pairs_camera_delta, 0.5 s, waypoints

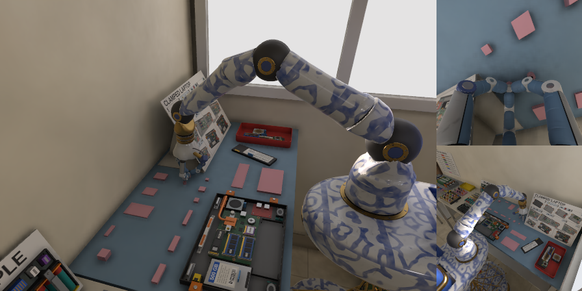R -107 105 1004, 1 83 55, -97 15 -20, 8, tips 0 -12 133, 11 6 134, -10 6 134. Base. Camera 1401, 0 -87 -50

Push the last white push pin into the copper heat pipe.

position x=+0 y=+1 z=+0 rotation rx=+0.0 ry=+0.1 rz=+0.0 grip=-8 thumb thumb_x=+0 thumb_y=+1 thumb_z=-2 index index_x=-3 index_y=-2 index_z=-4 middle middle_x=+4 middle_y=-2 middle_z=-4 | base forward=+0 left=+0 turn_left=+0.0
